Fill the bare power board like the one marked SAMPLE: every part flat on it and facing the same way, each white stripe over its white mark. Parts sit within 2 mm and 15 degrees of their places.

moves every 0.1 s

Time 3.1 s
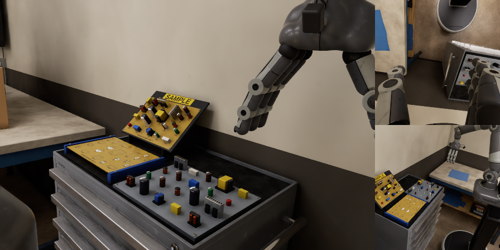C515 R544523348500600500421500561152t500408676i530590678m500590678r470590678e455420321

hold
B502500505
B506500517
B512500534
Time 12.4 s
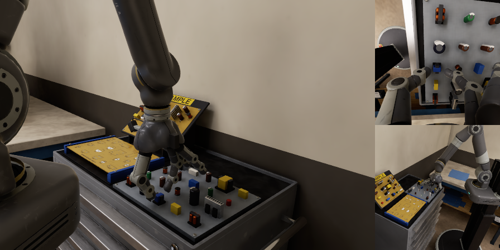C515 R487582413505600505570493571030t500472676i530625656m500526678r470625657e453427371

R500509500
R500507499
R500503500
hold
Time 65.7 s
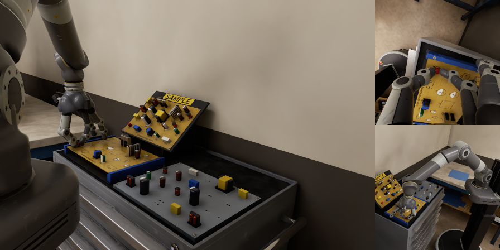C515 R410581493502600503550497586008t500484675i530598675m500514678r470594676e421459408

hold
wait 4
Rt500506498i500499500m500490496
Rt500502500m500496499
Rt500499500i500501500m500501500
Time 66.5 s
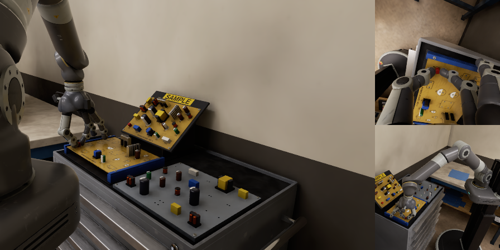C515 R410581493502600503550497586009t500483675i530597675m500515678r470594676e421459408

Rt500498500i500501500m500502500
Rt500497500m500503500
Rt500495500m500504500
Rt500493500i500512493m500505500r500513494
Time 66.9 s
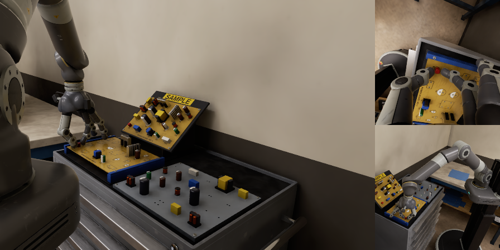C515 R410581493502600503550497586015t500480675i530599675m500519678r470594676e421459408

Rt500493501i500515491r500520489
Rt500493501i500515490r500517490
Ri500512491r500516489
R500500500t500495501i500511491r500511492
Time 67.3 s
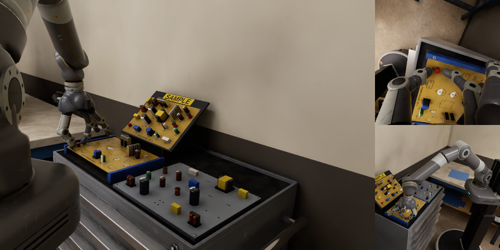C515 R410581493502600503550497586024t500475676i530616664m500522678r470616663e421459408

R500495500i500510492r500509494
R501488499r500506495
R506480496500505500500t500502500
R512477492500510500500t500503500r500502498
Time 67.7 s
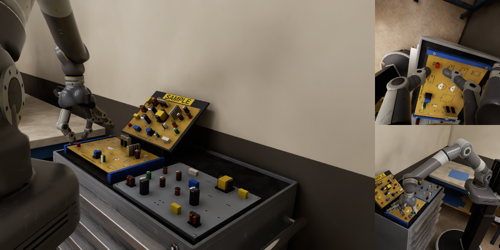C515 R412575491502600503555497584026t500473676i530625657m500522678r470623658e421456406

R520482487500519500500
R529490480500528500500t500502500
R536495475500534500500
R540498473500537499500
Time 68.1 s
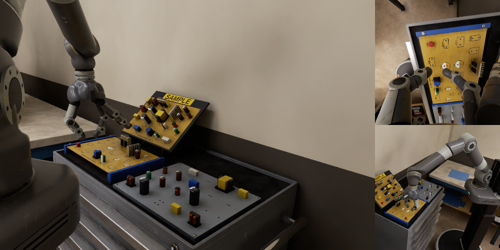C515 R425571482503600502585496552024t500475676i530625657m500522678r470624657e423448399

R541500472500538499500
R541500472500538500500
R541500472499538500500
R542500472499538499500
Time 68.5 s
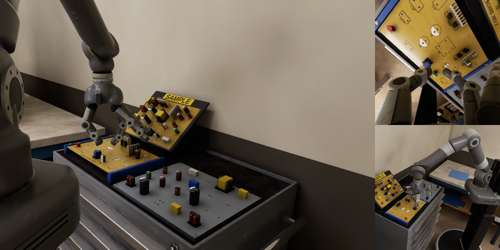C515 R443571468504600500600496495023t500475676i530625657m500522678r470624657e425441393

R541500472499539499500
R541500472499539499500
R542500472499538499500
R542500472499538499500
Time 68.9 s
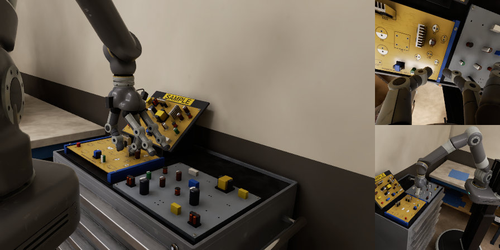C515 R460571455504600497580495440023t500475676i530625657m500522678r470624657e427438389

R541500472499538499500
R541500472499538499500
R540500473499537499500
R539502473499536499500
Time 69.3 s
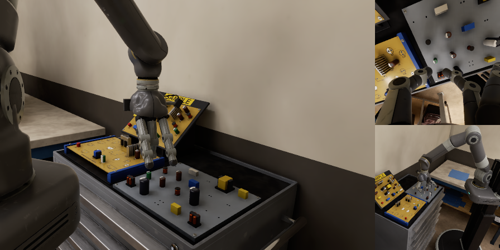C515 R478571442502600494533494406023t500475676i530625657m500522678r470624657e429437388

R533508477499531499500
R526515482499524499500
R517517489499514500500
R508514495500507500500
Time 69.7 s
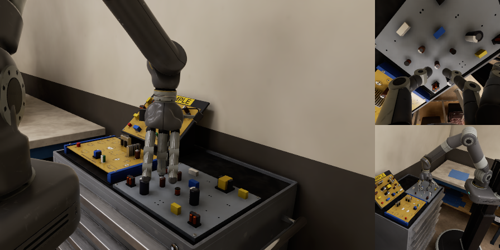C515 R487577435499600493501493400023t500475676i530625657m500522678r470624657e433440392

R503508498
hold
hold
hold
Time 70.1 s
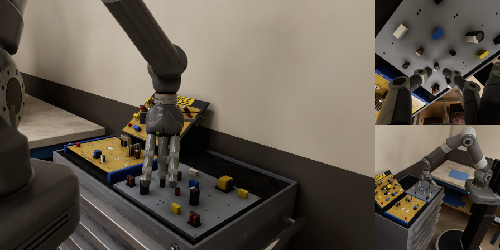C515 R488578435500600493500493400023t500475676i530625657m500522678r470624657e433441394

R500503500
R500506500
R500509500
R500510500
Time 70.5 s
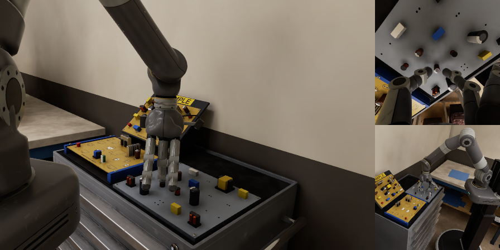C515 R488582435500600493500493400023t500475676i530625657m500522678r470624657e434442395

R500509500
R500507500
hold
hold
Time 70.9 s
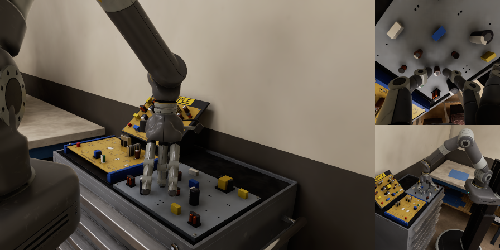C515 R488584435500600493500493400023t500475676i530625657m500522678r470624657e434444397

hold
R500500500t500505500m500495500
hold
Rt500505500m500495500
Rt500505500m500495500
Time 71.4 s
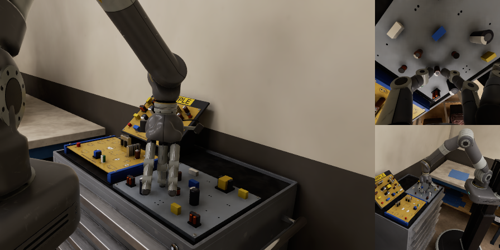C515 R488584435500600493500493400014t500480676i530625657m500518678r470624657e434444397

Rt500505500m500495500
Rt500502499m500497499
Rt500504498i500498502m500492497r500496503
Rt500507496i500493506m500487494r500493506
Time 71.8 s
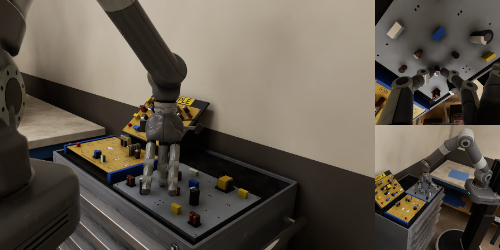C515 R488584435500600493500493400012t500481676i530624658m500516678r470622659e434444397

R500497500t500508496i500491508m500487494r500492506
R500491500t500509497i500491507m500486495r500492506
R498483504i500492506m500487495r500492506
R496477510i500493505r500492505
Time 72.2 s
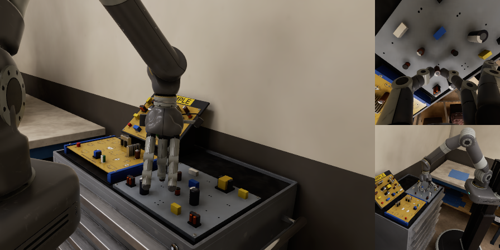C515 R487579436500600494500494400011t500482676i530610669m500516678r470613666e433442395

R492476520i500497502r500492505
R486481532r500492505
R482488543i500501499r500492505
R478495550r500492504
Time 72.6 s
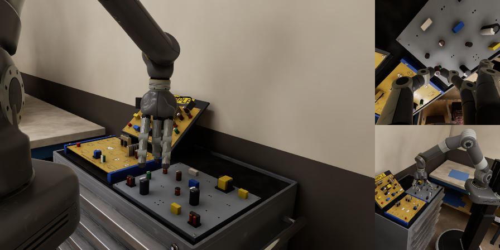C515 R481571452500600493500493400011t500482676i530605672m500516678r470603672e429443396

R477499552r500492504
R478501552r500493504
R480504546
R484508537
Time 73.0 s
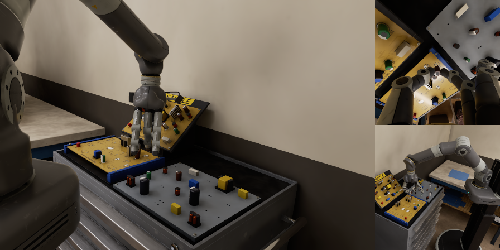C515 R473572473500600492500492400011t500482676i530603673m500516678r470596676e425454405

R490510524
R495511513
R498509505
hold
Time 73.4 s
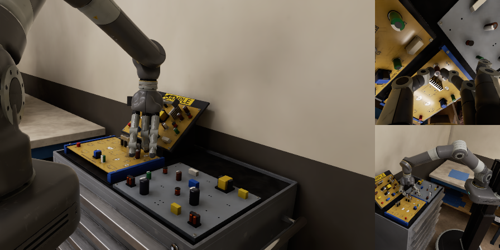C515 R471576479500600493500493400011t500482676i530603674m500516678r470595676e425461410

hold
R500499499501500500500
hold
hold
R500501501
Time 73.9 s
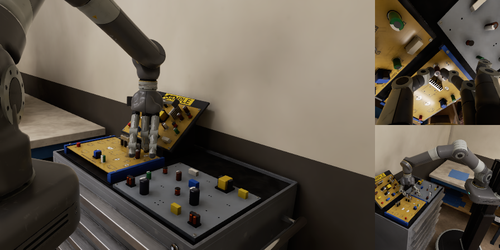C515 R471576479500600494500494400011t500482676i530603674m500516678r470595676e425460409

R500502501
R500503500
R500504500
R500504500
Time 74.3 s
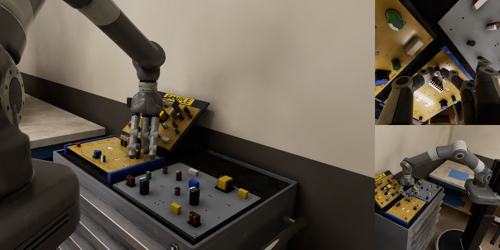C515 R470578479500600494500494400011t500482676i530603674m500516678r470595676e425461410

R501504500
R501505500
R500505499
R500504500
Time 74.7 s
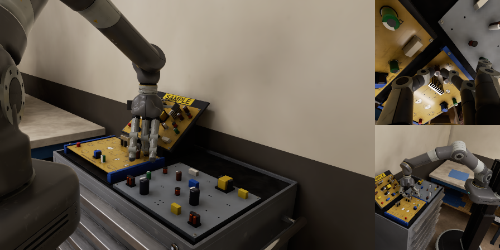C515 R471580479500600494500494400011t500482676i530603674m500516678r470595676e425462410

hold
R500500500
hold
hold
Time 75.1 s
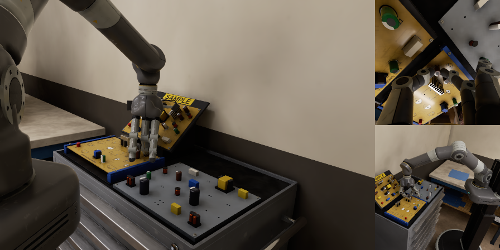C515 R470580479500600494500494400011t500482676i530603674m500516678r470595676e425462411

hold
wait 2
Rt500506498i500504498m500490497
Rt500502499i500501499m500496499
Rt500499500i500499500m500501500
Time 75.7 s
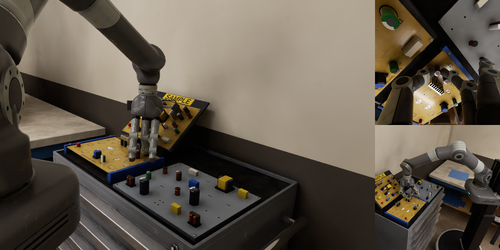C515 R471580479500600494500494400012t500481676i530604673m500516678r470595676e425462410

Rt500498500i500499501m500502500
Rt500497500i500496502m500503500
Rt500496500m500504500
Rt500496500i500501500r500504498
Ri500511493r500514492
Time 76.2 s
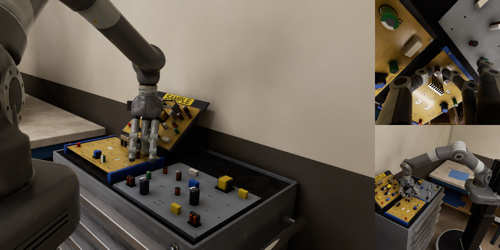C515 R471580479500600494500494400020t500477676i530600675m500520678r470596676e425462411

Ri500516489r500517491
Ri500516488m500501500r500516490
R500499500i500513490r500515489
R500494500i500510492
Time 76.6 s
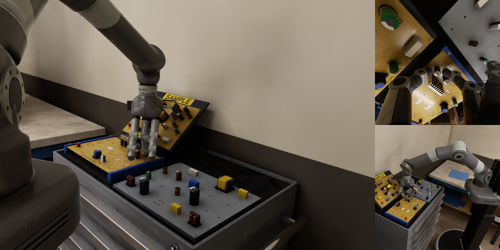C515 R471580479500600494500494400023t500476676i530618662m500522678r470615665e425462410

R501488499500499501500r500509492
R503484497500495501500r500505495
R505483494500491500500i500502498r500504497
R508488490500483500500i500501499
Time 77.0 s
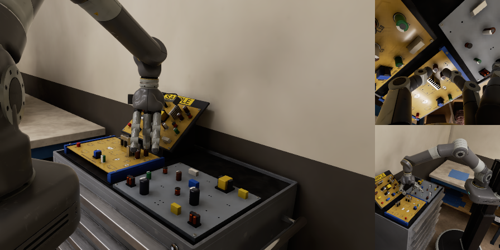C515 R472574478500600494508494400023t500476676i530624658m500522678r470624657e426458408

R512494485500475500500
R516498481500469500500
R517499479500465500500
R517500478499463499500
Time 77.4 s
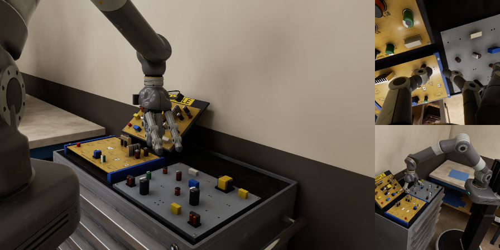C515 R478572470503600495551494414023t500476676i530624657m500522678r470625657e432450402

R517500479499464499500
R517501480500465500500
R517502480500466500500
R514509483500472500500
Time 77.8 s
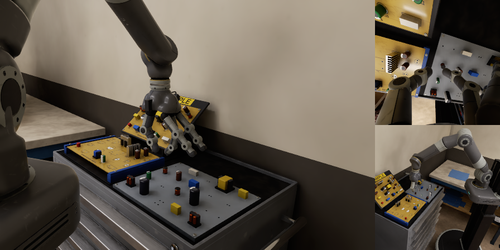C515 R485573460506600497588494454023t500476676i530624657m500522678r470625657e439443396

R510515487500479500500
R505516493500488500500
R503513497500495499500
R501507498500498499500
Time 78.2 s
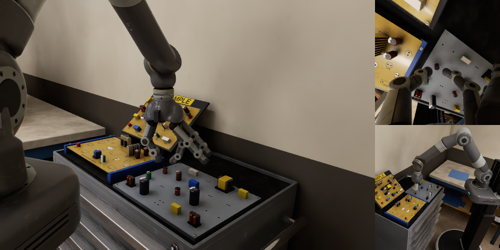C515 R488579457507600498596493474023t500476676i530624657m500522678r470625657e443444396

hold
R500500500
hold
Rt500501500
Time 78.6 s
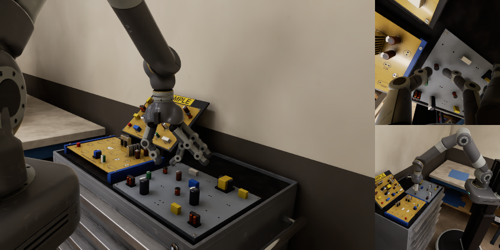C515 R488580456507600498596493475023t500476676i530624657m500522678r470625657e443444396

R500503500
R500506500
R500509500
R500510500500501501500
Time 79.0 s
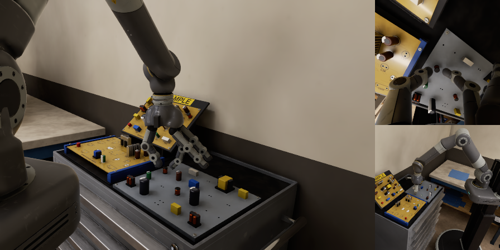C515 R488583456507600498596493474022t500477676i530624657m500522678r470625657e443445398

R500509500
R501507500500500500500
hold
hold
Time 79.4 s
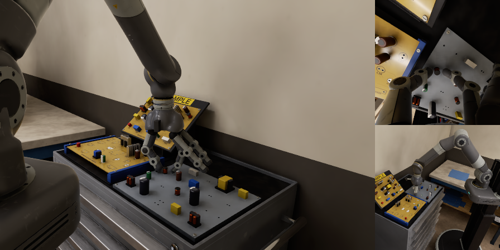C515 R488585457506600498596493474022t500477676i530624657m500522678r470625657e444447399

hold
R500500499
Rt500504500m500495500
Rt500505500m500494500
Rt500505500m500494500
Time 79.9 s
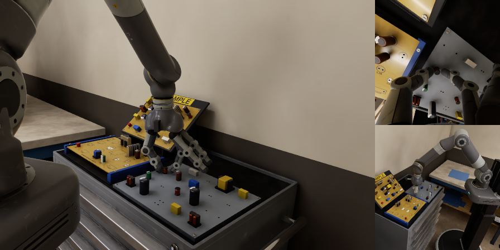C515 R488585456506600498596493474015t500480676i530624657m500518678r470625657e444447399

Rt500505500m500494500
Rt500502500m500494500
Rt500503499i500499501m500495498r500499501
Rt500506497i500494505m500490495r500496503
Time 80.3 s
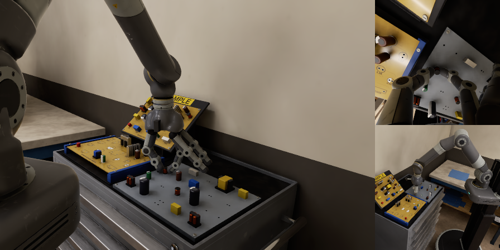C515 R488585456506600498596493474011t500481676i530624657m500515679r470624657e444447399

Rt500509496i500493506m500486493r500492507
R500499500i500492506m500487494r500492506
R500494500t500509497i500492506m500487495r500492506
R498488501i500492506r500492506
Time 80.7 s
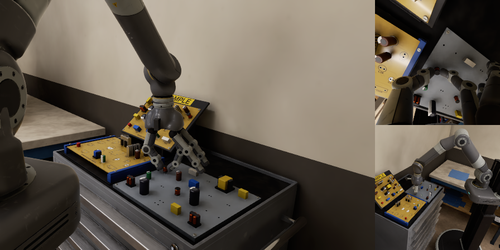C515 R488583456506600498596493474009t500482676i530614665m500515678r470615665e444446399

R493481502i500492505r500492505
R486476504i500492505r500492505
R475477507i500492505r500492505
R464482510i500492505r500492505
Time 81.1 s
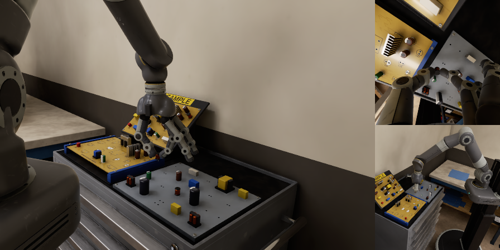C515 R480574459506600499596493474009t500482676i530605671m500515678r470605671e439442394

R456491513i500492505r500492505
R454498514
R460505512
R470509509500500501500
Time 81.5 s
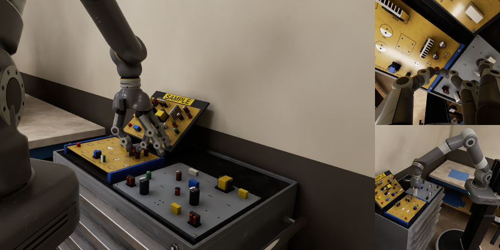C515 R461574465507600498596493474009t500482676i530598675m500515678r470599675e430442395

R482512505
R491510503
R497506501
hold
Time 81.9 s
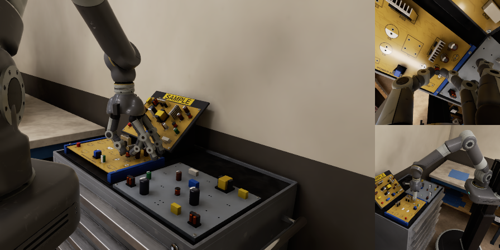C515 R458577467506600498596494474009t500482676i530598675m500515678r470598675e428445397

hold
hold
R499501500
R499502500500500499500
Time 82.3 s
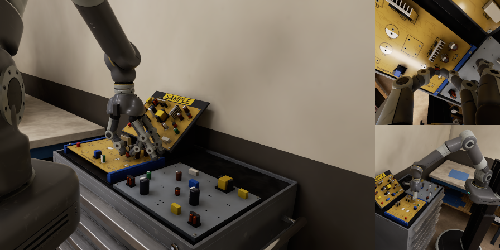C515 R458578467506600498596494474009t500482676i530598675m500515678r470598675e428445397

R499503499
R500504500
R500504500
R500504500
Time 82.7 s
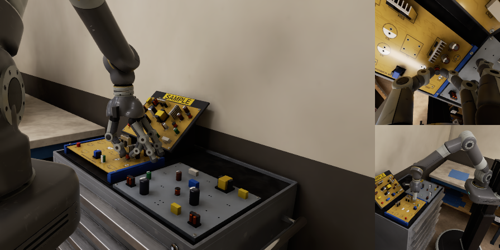C515 R458579467507600498596493474009t500482676i530598675m500515678r470598675e427445398

R500505500
R500505500
R500504500
hold
